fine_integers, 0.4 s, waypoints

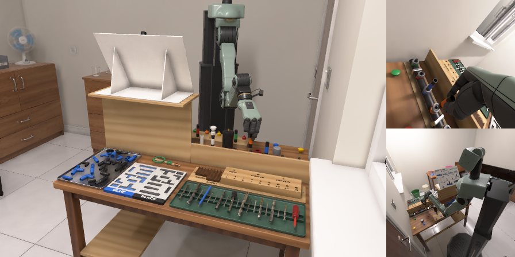R 712 -14 136, 0 0 -100, 100 7 0, 3, tips 19 40 148, 21 70 150, 8 54 76, -13 52 67. Base. Camera 1927 -451 642, -93 13 -35, 13 99 2
71246,-1403,13566,21436,22919,-35,314,1949,4005,14829,2137,7049,14996,795,5410,7584,-1332,5183,6714,0,0,0

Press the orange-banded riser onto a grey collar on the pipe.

71361,-1278,13009,21612,22778,22,0,2059,5183,14487,2377,5869,14610,792,5408,7568,-1328,5089,6779,3,0,5
